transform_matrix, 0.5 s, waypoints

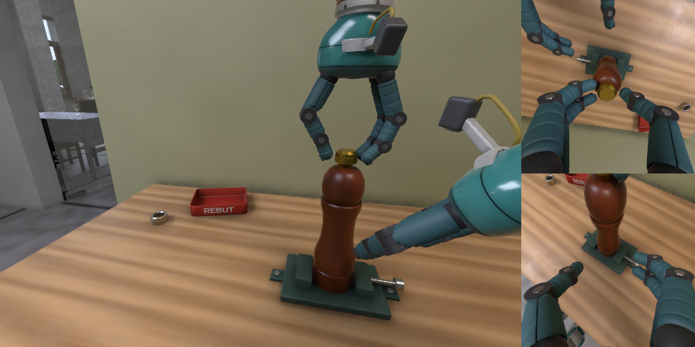R 455 -34 142, 47 47 -75, 71 -71 0, 71, tips 0 -45 146, 12 43 147, -12 43 147. L 519 30 221, 0 1 -100, -28 96 1, 32, tips 0 25 145, 12 -24 146, -12 -24 147. Base. Head 20 19. Camera 196 31 294, 89 32 -33, 34 -94 0
right matrix: 0.528 0.706 0.471 0.455 0.527 -0.708 0.470 -0.034 0.666 0.000 -0.746 0.142; gripper: 0.071; thumb: 0.000 -0.045 0.146; index: 0.012 0.043 0.147; middle: -0.012 0.043 0.147
left matrix: -0.961 -0.276 -0.003 0.519 -0.276 0.961 0.007 0.030 0.001 0.007 -1.000 0.221; gripper: 0.032; thumb: 0.000 0.025 0.145; index: 0.012 -0.024 0.146; middle: -0.012 -0.024 0.147
base: 0.000 0.000 0.000
head: 0.343 0.335

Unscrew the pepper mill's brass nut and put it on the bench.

right matrix: 0.529 0.706 0.470 0.455 0.527 -0.708 0.470 -0.033 0.665 -0.001 -0.747 0.141; index: 0.012 0.044 0.147; middle: -0.012 0.044 0.147
left matrix: -0.725 0.688 -0.004 0.521 0.688 0.725 0.010 0.030 0.010 0.005 -1.000 0.220; middle: -0.012 -0.023 0.147
